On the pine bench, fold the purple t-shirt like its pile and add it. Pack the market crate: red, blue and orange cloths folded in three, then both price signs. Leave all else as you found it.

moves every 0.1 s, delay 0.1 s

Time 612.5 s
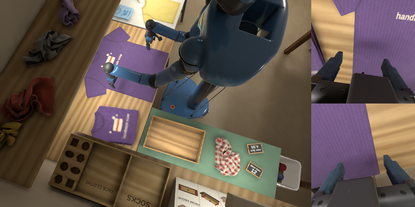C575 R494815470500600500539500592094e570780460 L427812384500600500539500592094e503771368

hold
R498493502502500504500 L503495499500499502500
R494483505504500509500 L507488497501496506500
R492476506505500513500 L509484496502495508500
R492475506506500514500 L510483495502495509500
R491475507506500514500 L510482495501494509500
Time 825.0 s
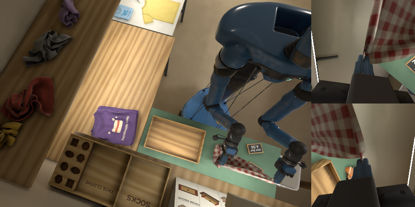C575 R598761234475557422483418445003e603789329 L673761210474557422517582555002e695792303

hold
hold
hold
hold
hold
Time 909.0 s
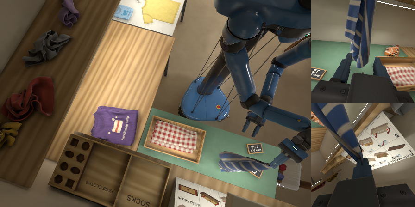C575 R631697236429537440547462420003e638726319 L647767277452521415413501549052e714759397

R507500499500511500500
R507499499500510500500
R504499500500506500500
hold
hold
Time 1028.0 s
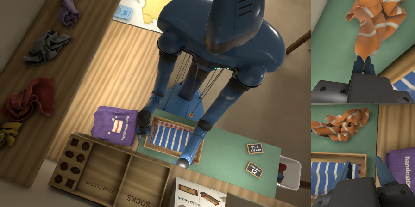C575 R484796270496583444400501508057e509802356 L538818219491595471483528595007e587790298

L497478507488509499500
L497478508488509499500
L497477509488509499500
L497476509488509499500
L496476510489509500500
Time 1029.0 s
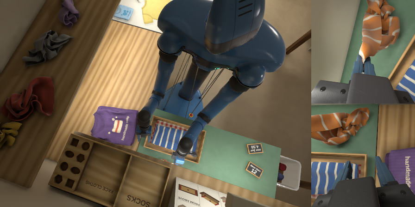C575 R484796270496583444400501508057e509802356 L534791229477575438515565574007e590798311

L494471515488508500500
L494471515489508500500
L494473514490508499500
L496483509493505499500
hold
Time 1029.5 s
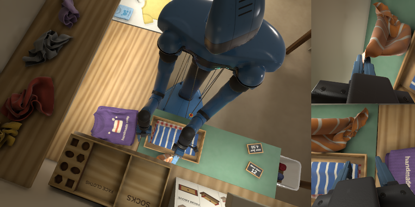C575 R484796270496583444400501508057e509802356 L531776237467562429526578556007e589799315

L500500500
hold
hold
hold
hold
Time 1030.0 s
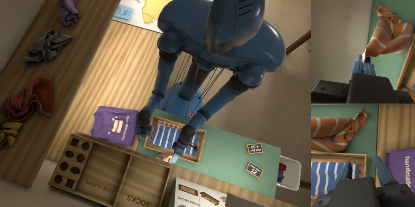C575 R484796270496583444400501508057e509802356 L530776237467561428526579556007e589799315

hold
hold
hold
hold
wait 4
L499499499500501500500 B499500500
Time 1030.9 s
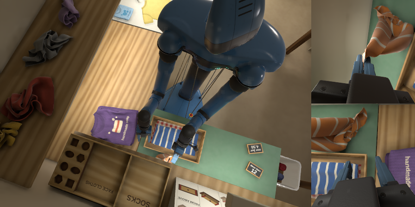C575 R484796270496583444400501508057e509802356 L530776237467561428526579556007e589799315

L498499498 B497500501
L496499498 B496500502
L495499497 B495500503
L493499496500501501500 B493500504
L492500494 B491499505
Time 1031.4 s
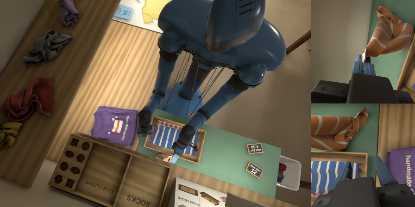C575 R486796271496583444400501507057e510802357 L530776237467562429526579556007e589798316

L491500494500502500500 B490499506
L489499493 B489500507
L488499492499501500500 B488500507
L488499491499502500500 B487499507
L486499491500502500500 B486499508
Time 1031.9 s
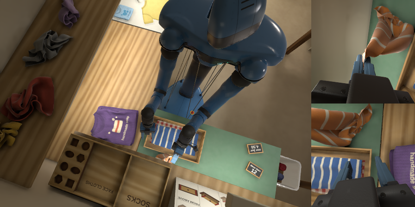C575 R491796274498583444400501505057e513802361 L530776237467561428526579555007e591796319

R500500501 L485499490500502500500 B485499509
L485499490500502500500 B484499509
L485499490500502500500 B484499509
L484499490500502501500 B484499509
L484500489500502501500 B484499510
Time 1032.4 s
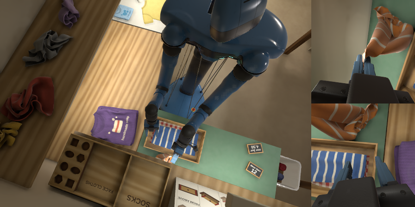C575 R498796280500583444400501501057e517802367 L530776237467562429526579556007e592791323

L484500489499502500500 B484499510
L485499490499502500500 B484500509
L485499490500502500500 B484500508
L486499490500502500500 B485499508
L487499491500502500500 B486499508
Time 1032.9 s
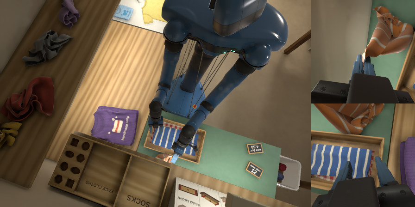C575 R506796285502583444400500498057e521802373 L530776237466561428526579555007e593786328

L487500491 B487499508
L488499492500501500500 B488499507
L489500493500502500500 B489499506
L490499494 B491500506
L493499495 B492500505
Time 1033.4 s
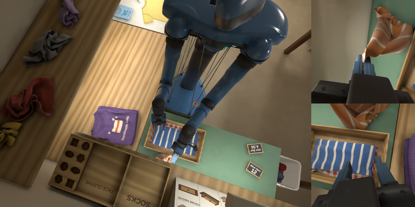C575 R510796289503583444400501495057e524802377 L530776237467562429527579556007e594782331

L495500495 B494500504
L495500496500501500500 B495500503
B497500502
L499500499
hold
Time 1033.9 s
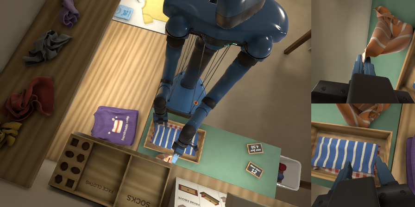C575 R512796290504583444400501494057e525802379 L530776237467562429526579556007e594780332

hold
L500500500
hold
hold
hold
hold
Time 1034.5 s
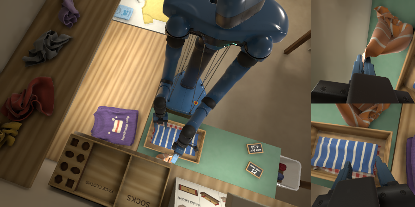C575 R512796290504583444400501494057e525802379 L530776237467562429527579556007e594780332

R500498500 L500500500
R500496500e500497500 Le501498501
R500494500e500494501 Le502496502
R500492501e500492501 Le502495503
R500490501e500490501 Le503494503
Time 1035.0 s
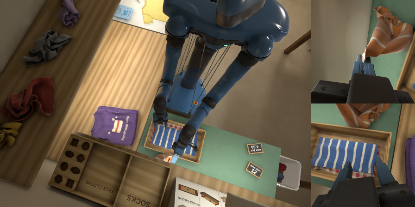C575 R512793290504583444400501494057e525800379 L530776237467562429527579556007e595779332

R500488500e500488500 Le503493504
R501486500e500486500 Le503491504
R501484500e500484500 L500501500e504490504
R500483500e500483501 Le504489505
R500482501e500482501 Le504488505
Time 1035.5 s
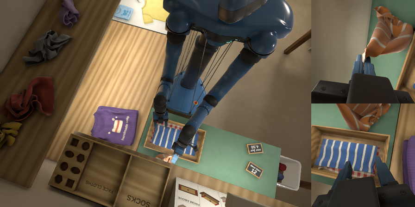C575 R512785290504583444400501494057e525792379 L530776237467562429526579556007e596773334

R500480501e500481500 Le504487505
R500479500e500480499 Le504486505
R500478500e500479499 Le504486505
R500478500e500479499 Le504485505
R500478500e500479499 Le504485504
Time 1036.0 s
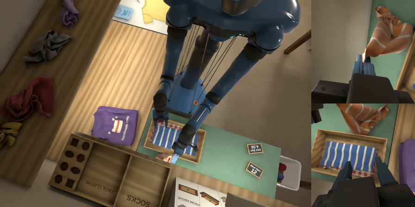C575 R512774290504583444400501494057e525781378 L530776237467562429526579556007e598765337

R500478500e500480499 Le504485504
R500477500e500480499 Le503484504
R500478501e500479499 Le503484504
R500479501e500480500 Le503483503
R500480500e500480500 Le503483503
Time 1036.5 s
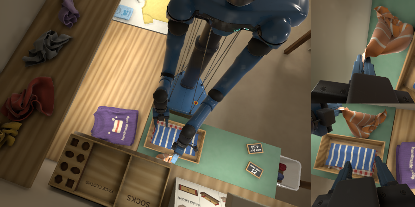C575 R512762290504583444400501494057e524769378 L530776237467562429526579556007e600757339

R501481500e500480501 Le502483503
R501483500e501481502 Le502482502
R500484500e501481503 Le502482502
R500486500e500484502 Le501484502
R500488501e500487501 L501499501e501488501
